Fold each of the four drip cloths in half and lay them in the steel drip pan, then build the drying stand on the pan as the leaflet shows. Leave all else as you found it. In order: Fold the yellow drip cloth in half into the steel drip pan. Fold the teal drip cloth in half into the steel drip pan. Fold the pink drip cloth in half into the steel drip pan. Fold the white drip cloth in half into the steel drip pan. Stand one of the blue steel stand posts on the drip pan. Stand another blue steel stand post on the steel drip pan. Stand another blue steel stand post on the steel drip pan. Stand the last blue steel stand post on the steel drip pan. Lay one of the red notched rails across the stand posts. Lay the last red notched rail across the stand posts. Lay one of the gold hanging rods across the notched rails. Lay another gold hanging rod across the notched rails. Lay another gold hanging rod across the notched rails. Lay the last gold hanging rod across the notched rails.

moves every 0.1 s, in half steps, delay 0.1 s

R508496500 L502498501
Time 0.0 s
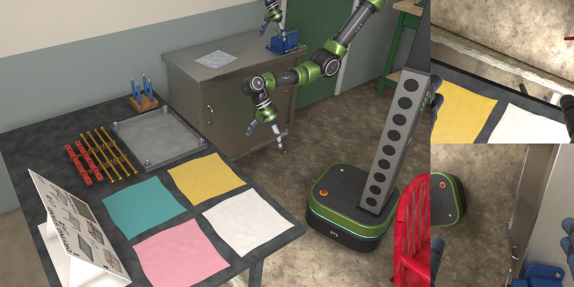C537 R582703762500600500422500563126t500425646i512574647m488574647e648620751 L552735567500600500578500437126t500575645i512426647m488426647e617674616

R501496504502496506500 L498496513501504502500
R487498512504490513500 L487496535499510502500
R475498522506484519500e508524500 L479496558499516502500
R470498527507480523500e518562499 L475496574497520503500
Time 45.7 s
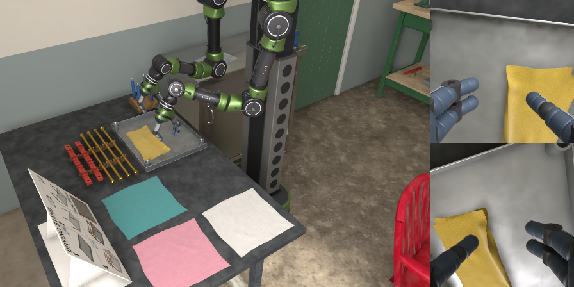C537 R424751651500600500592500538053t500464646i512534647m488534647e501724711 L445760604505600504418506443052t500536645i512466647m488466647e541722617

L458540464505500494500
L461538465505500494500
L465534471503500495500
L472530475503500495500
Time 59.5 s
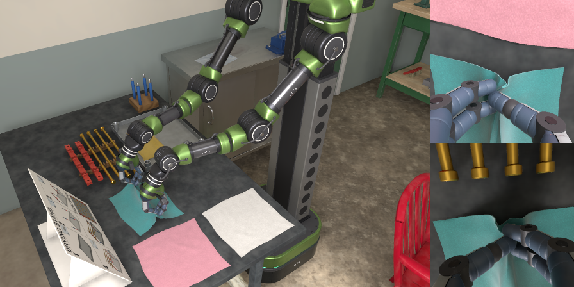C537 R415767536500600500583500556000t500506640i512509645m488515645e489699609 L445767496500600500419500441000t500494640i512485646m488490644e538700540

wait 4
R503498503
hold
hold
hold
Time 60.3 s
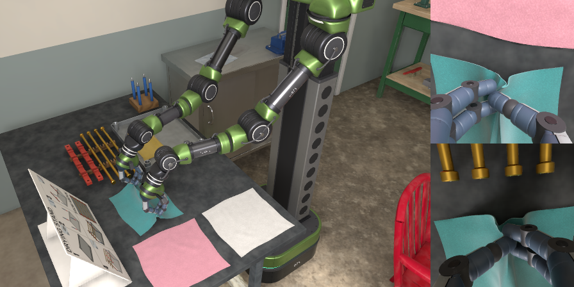C537 R416767536500600500583500556000t500506640i512509645m488515645e489699609 L445767496500600500419500441000t500494640i512485646m488490644e538700540

hold
hold
R503478503 L502480501
R503458503500502500500 L502460501
R503442503 L502444501500502500500
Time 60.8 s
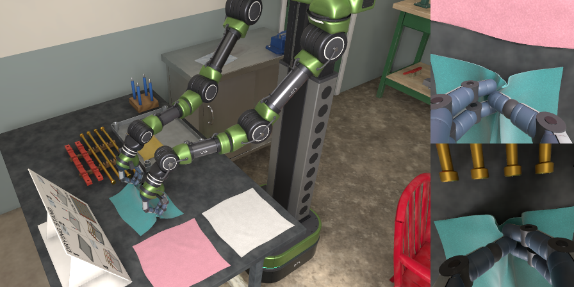C537 R416765536500600500583500556000t500506640i512509645m488515645e490700610 L445766496500600500419500441000t500494640i512485646m488490644e538701541

R503438503500504500500 L505438503
R505440503 L504438501
R505440503500504500500 L504438501
R503440503502504499500 L502438501
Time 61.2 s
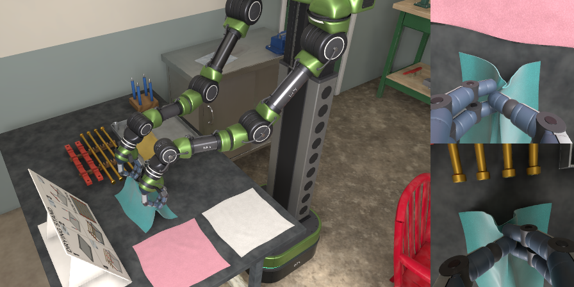C537 R416755537500600499584500555000t500506640i512509645m488515645e490700610 L445755496500600500418500442000t500494640i512485646m488490644e539701541

R503438503502504499500 L502438501
R502438501500504500500 L503438503500502500500
R504438501500504500500 L503438503
R502438501500504500500 L502438501
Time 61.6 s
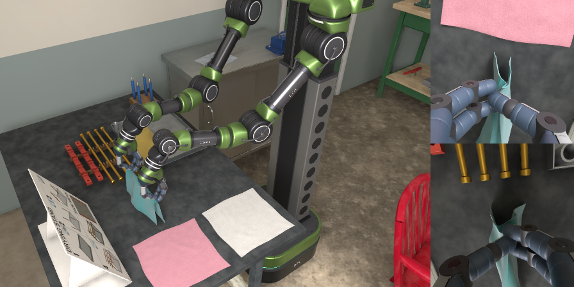C537 R416746537500600500585500553000t500506640i512509645m488515645e490700610 L445746496500600500418500442000t500494640i512485646m488490644e539701541

R506440505500504500500 L505440503
R518456513500504500500 L518456512
R534472524500504500500 L533474522
R549486534 L549488534
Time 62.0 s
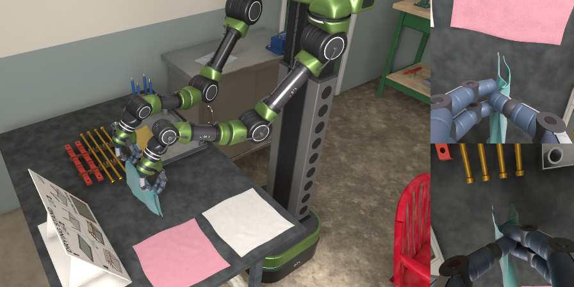C537 R418737538500600500586500551000t500506640i512509645m488515645e491701610 L446737497500600500418500443000t500494640i512485646m488490644e539701541

R558492542500504500500 L559490539
R566492548500504500500 L568492547
R573492552502506499500 L573492552499502498500
R581492556502506499500 L578492555
